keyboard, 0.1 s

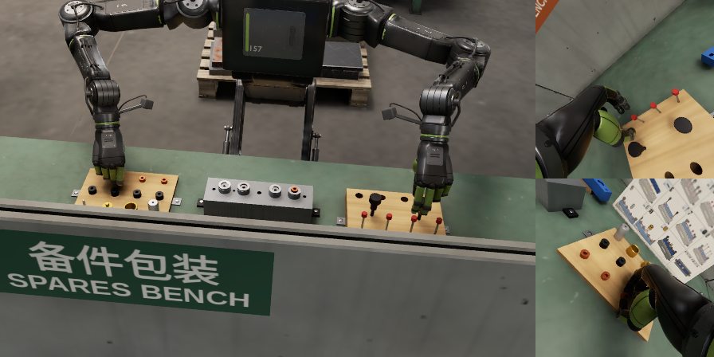R -334 1061 1126, 0 100 0, 18 0 -98, 3, tips 18 33 106, 18 59 108, 6 43 68, -10 40 61, -21 40 55. L 370 930 948, 0 100 0, 7 0 100, 37, tips 15 -21 124, 24 -73 125, 6 -72 125, -10 -40 66, -21 -39 59. Base. Camera 1869, 3 68 73, 100 -4 0

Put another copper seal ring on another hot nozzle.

R> x3 L> x1
